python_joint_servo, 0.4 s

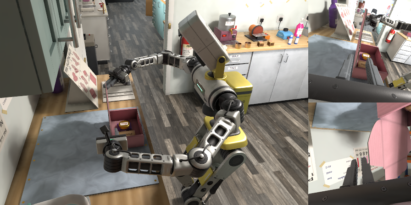R joints 63 69 -59 108 -86 24 -19, 559 -210 178, 73 63 -27, -68 73 -11, 11. L joints 74 45 -62 58 -32 82 -80, 554 189 183, 1 -98 -21, -100 -1 0, 30. Torso joints 391. Base. Camera 537 993 842, -16 -82 -55, -98 19 1
right.servo_j([1.095, 1.198, -1.024, 1.883, -1.495, 0.426, -0.329])
right.gripper.move(0.011)
left.servo_j([1.300, 0.784, -1.084, 1.016, -0.551, 1.437, -1.394])
left.gripper.move(0.030)
torso.move(0.391)
base.move(0.000, 0.000, 0.000)

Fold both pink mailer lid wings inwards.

right.servo_j([1.067, 1.158, -0.995, 1.887, -1.837, 0.383, 0.120])
right.gripper.move(0.007)
left.servo_j([1.302, 0.784, -1.084, 1.016, -0.551, 1.438, -1.392])
torso.move(0.389)
